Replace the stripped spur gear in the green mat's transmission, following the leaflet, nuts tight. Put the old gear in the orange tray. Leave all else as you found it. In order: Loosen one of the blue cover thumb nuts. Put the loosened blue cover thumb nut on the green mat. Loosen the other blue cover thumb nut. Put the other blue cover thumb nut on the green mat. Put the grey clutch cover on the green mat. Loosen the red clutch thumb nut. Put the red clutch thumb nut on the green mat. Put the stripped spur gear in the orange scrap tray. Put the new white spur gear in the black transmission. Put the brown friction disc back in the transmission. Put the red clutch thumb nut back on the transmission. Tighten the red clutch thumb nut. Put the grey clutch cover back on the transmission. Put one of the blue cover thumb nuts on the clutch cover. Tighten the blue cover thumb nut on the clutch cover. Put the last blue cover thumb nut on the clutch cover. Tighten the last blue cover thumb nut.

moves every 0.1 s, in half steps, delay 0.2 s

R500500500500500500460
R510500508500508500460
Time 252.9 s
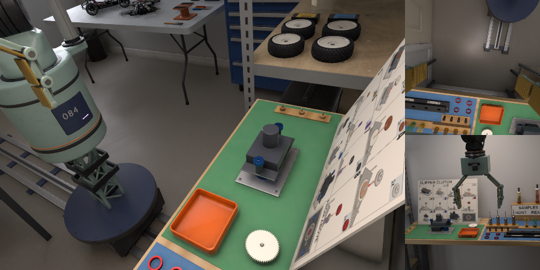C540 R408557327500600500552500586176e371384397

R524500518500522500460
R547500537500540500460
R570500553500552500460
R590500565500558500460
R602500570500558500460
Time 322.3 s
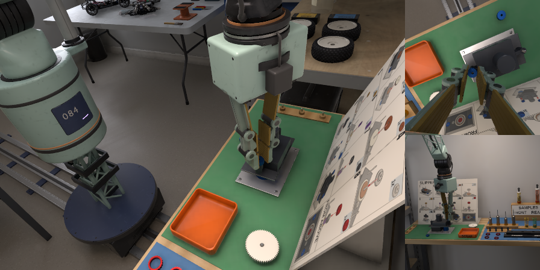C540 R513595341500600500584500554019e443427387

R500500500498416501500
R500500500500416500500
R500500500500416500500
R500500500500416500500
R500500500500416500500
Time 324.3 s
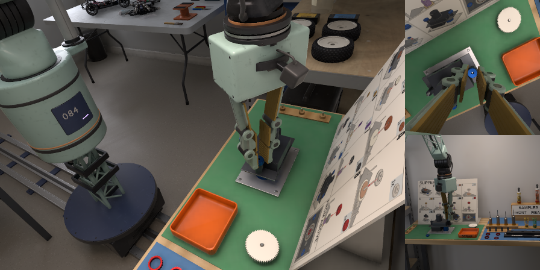C540 R513595341500600500411500454019e443427387

R500500500500494500500
hold
hold
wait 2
R500500500500532500500
R500500500500566500500
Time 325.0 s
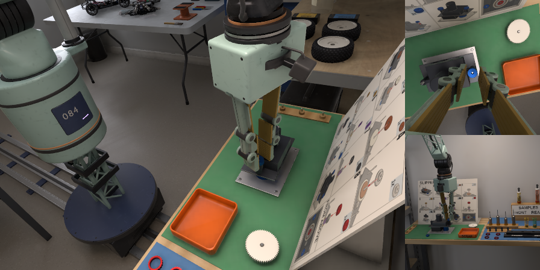C540 R513595341500600500421500439029e443427387

R500500500500580500500
R500500500500580500500
R500500500500580500500
R500500500500582500500
R500500500500580500500
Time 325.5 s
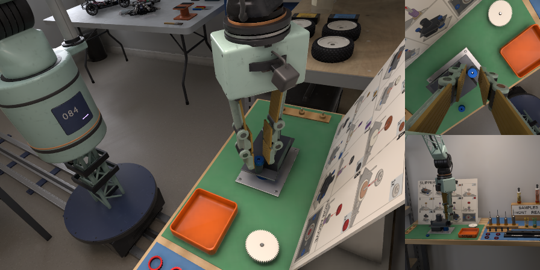C540 R513595341500600500401500486029e443427387

R500500500500580500500
R500500500500580500500
R500500500500580500500
R500500500500580500500
R500500500500580500500
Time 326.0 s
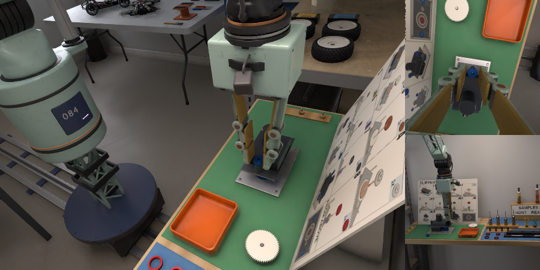C540 R513595341500600500413500550029e443427387

R500500500500580500500
R500500500500580500500
R500500500500580500500
R500500500500580500500
R500500500500580500500
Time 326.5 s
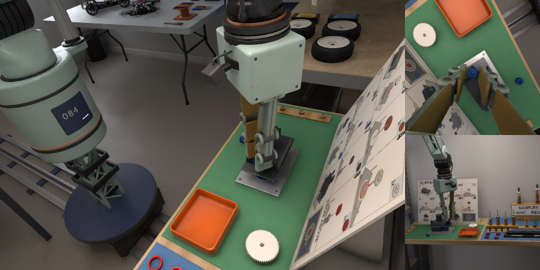C540 R513595341500600500475500597029e443427387

R500500500500580500500
R500500500500580500500
R500500500500580500500
R500500500500580500500
R500500500500580500500
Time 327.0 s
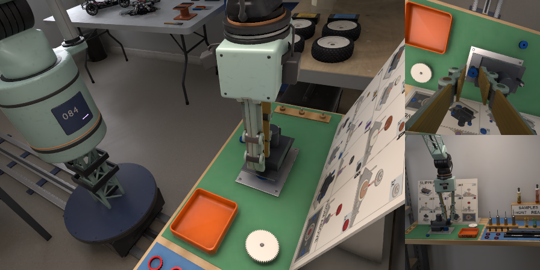C540 R513595341500600500546500589029e443427387

R500500500500580500500
R500500500500580500500
R500500500500580500500
R500500500500580500500
R500500500500580500500
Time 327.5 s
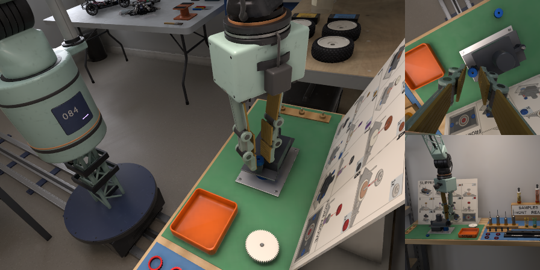C540 R513595341500600500594500535029e443427387

R500500500500580500500
R500500500499580498500
R500500500499580498500
R500500500500580500500
R500500500500580500500
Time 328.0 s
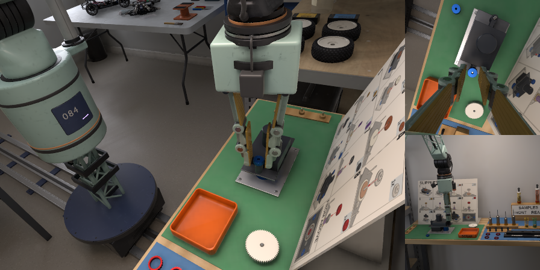C540 R513595341500600500593500464029e443427387

R500500500500580500500
R500498500500580500500
R500500500500580500500
R500500500500580500500
R500500500500580500500
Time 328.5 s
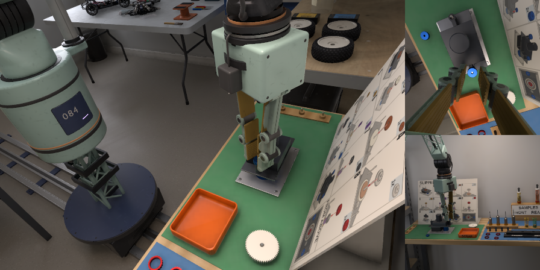C540 R513595341500600500545500411029e443427387

R500500500500574500500
R500502500500548500500
R500500500
hold
hold
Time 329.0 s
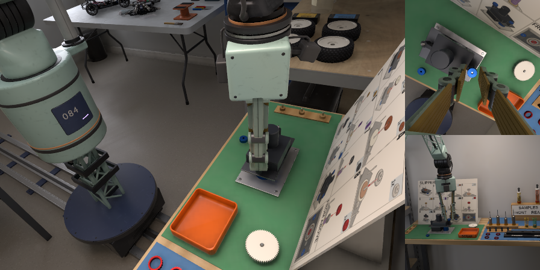C540 R513595341500600500483500402029e443427387

R500500500499496498484
R500500500500490500500
R500500500500462500500
R502500499500434500500
R500500500500418500500
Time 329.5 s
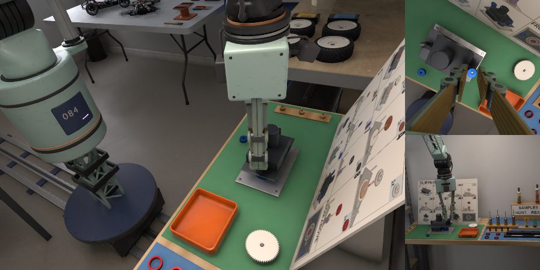C540 R513595341500600500485500401020e443427387

R500500500500414500492
R500500500500414500500
R500500500500416500500
R500500500500416500500
R500500500500416500500
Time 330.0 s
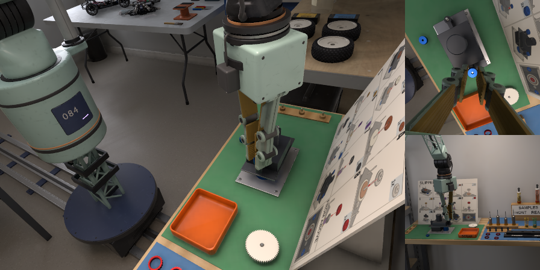C540 R513595341500600500544500410019e443427387

R500500500500416500500
R500500500500416500500
R500500500500416500500
R500500500500416500500
R500500500500416500500
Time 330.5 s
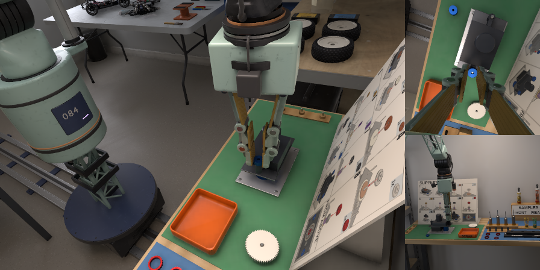C540 R513595341500600500596500473019e443427387

R500500500500416500500
R500500500498416501500
R500500500498416501500
R500500500500416500500
R500500500500416500500
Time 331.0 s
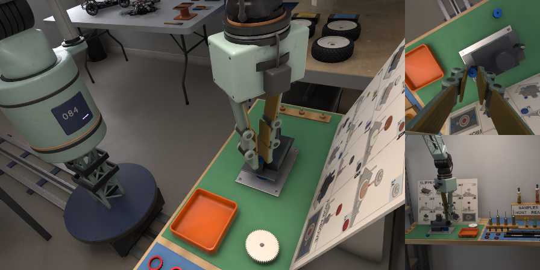C540 R513595341500600500588500547019e443427387

R500500500500416500500
R500500500498416501500
R500500500500416500500
R500500500500416500500
R500500500500416500500
